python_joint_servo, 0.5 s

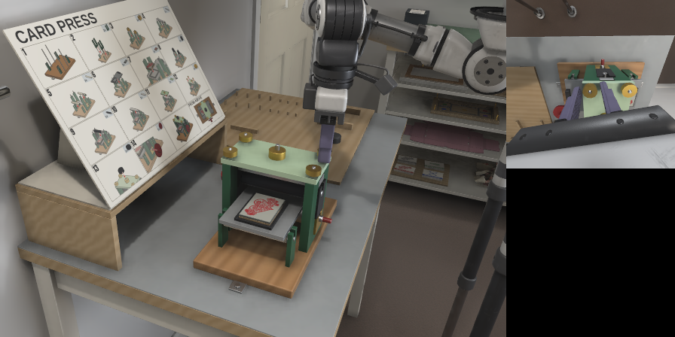R joints 3 101 -77 112 -75 98 -80, 498 358 185, 0 -1 -100, -20 98 -1, 35. Torso joints 618. Base. Camera 357 1095 550, 30 -82 -48, -93 -37 4
arm.servo_j([0.055, 1.757, -1.350, 1.954, -1.310, 1.709, -1.404])
arm.gripper.move(0.035)
torso.move(0.618)
base.move(0.000, 0.000, 0.000)

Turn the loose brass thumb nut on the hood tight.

arm.servo_j([0.052, 1.730, -1.332, 1.955, -1.330, 1.732, -2.530])
